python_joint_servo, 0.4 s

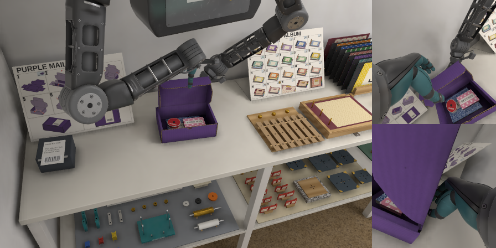R joints 4 45 -68 88 -77 23 98, 204 -115 44, -15 22 -96, 27 95 17, 26, tips 15 27 124, 21 67 126, 4 68 125, -12 68 122. L joints -24 24 -79 126 119 71 -119, 115 -57 271, 18 -7 -98, -92 34 -20, 76, tips 15 -1 124, 21 -92 126, 4 -92 126, -12 -93 122. Torso joints 763. Base. Camera -752 426 908, 66 -36 -66, -46 -89 3
right.servo_j([0.071, 0.792, -1.183, 1.542, -1.342, 0.405, 1.717])
right.gripper.move(0.026)
right.move_thumb(0.015, 0.027, 0.124)
right.move_index(0.021, 0.067, 0.126)
right.move_middle(0.004, 0.068, 0.125)
right.move_ring(-0.012, 0.068, 0.122)
left.servo_j([-0.418, 0.418, -1.386, 2.200, 2.084, 1.246, -2.083])
left.gripper.move(0.076)
left.move_thumb(0.015, -0.001, 0.124)
left.move_index(0.021, -0.092, 0.126)
left.move_middle(0.004, -0.092, 0.126)
left.move_ring(-0.012, -0.093, 0.122)
torso.move(0.763)
base.move(0.000, 0.000, 0.000)

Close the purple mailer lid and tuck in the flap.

right.servo_j([0.071, 0.792, -1.183, 1.542, -1.341, 0.406, 1.716])
left.servo_j([-0.390, 0.382, -1.357, 2.199, 2.136, 1.246, -2.128])
left.move_index(0.021, -0.093, 0.126)
left.move_middle(0.004, -0.092, 0.125)
left.move_ring(-0.013, -0.093, 0.122)
